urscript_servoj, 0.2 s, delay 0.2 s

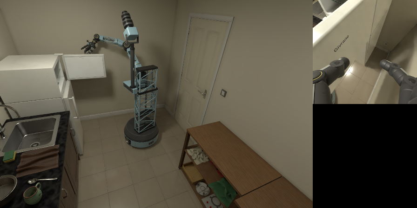R joints 5 48 70 60 -8 69 34, 721 528 635, -14 70 -70, 98 19 0, 70, tips 0 -48 176, 30 124 157, 0 45 178, -30 125 157. Torso joints 583. Base. Camera -1733 1167 1261, 65 -55 -53, -61 -79 7
servoj([0.0887, 0.8390, 1.2235, 1.0430, -0.1408, 1.2043, 0.5908])
rq_move(138)
set_thumb([0.000, -0.048, 0.176])
set_index([0.030, 0.124, 0.157])
set_middle([0.000, 0.045, 0.178])
set_ring([-0.030, 0.125, 0.157])
set_torso([0.583])
set_base([0.000, 0.000, 0.0000])

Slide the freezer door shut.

servoj([0.1719, 0.8323, 1.2488, 1.2885, -0.1450, 1.0103, 0.5906])
set_base([0.000, 0.000, 0.0003])
